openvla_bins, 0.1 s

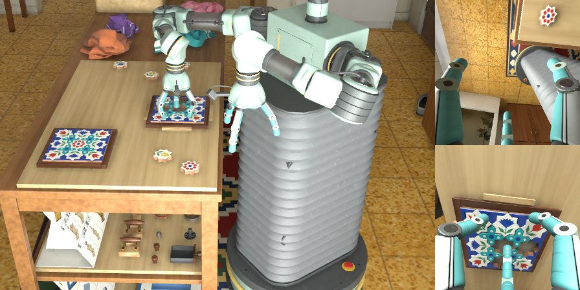R -137 -115 1952, -1 84 54, -91 -23 34, 78, tips 0 -45 146, 43 25 146, -40 23 146. L 73 -34 1523, -1 84 54, -56 -45 69, 142, tips 0 82 147, 71 -41 147, -71 -41 147. Base. Camera 1018, 1 -84 -54

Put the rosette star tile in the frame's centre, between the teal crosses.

132 138 111 128 135 133 134 128 128 128 128 128 128 128 128 128 128 128 128 128 128 128 255 128 128 128 128 128 128 128 128 128 128 128 128
